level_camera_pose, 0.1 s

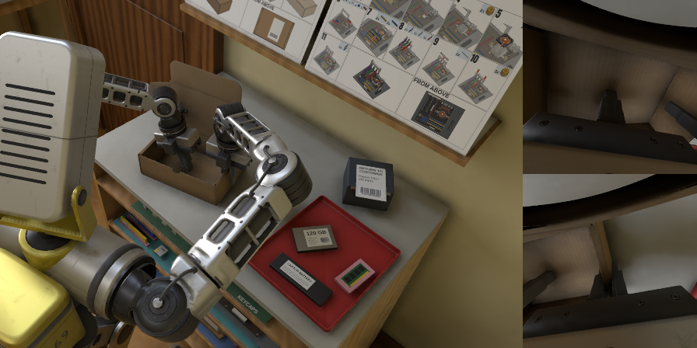R -20 891 830, 0 100 1, 90 0 -43, 9. L -135 914 887, 24 97 -9, 87 -26 -41, 0. Base. Camera 929, 5 72 69, 100 -7 0
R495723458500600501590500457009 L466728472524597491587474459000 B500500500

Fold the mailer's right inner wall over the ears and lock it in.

R495729458500600500590500457007 L466732472522597490588475459000
